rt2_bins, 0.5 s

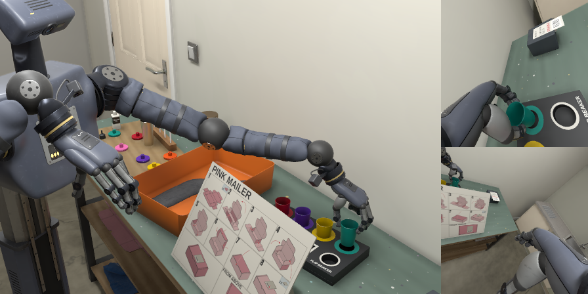R 459 -200 1321, 0 0 -100, 97 26 0, 96, tips 15 -12 123, 21 106 124, 4 106 125, -13 107 122, -28 104 102. L 753 398 989, 0 0 -100, -100 -8 0, 40, tips 15 -18 124, 24 -73 125, 6 -74 125, -10 -43 56, -22 -42 51. Base. Camera 1026 -723 1783, -47 76 -44, 86 52 -2

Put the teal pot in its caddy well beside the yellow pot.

0 128 128 128 128 128 128 0 128 128 128 128 128 128 128 128 128 128 128 128 128 128 128 128 127 122 129 127 128 187 128 128 128 128 128 128 128 128 128 128 128 128 128 128 128 128 128 128
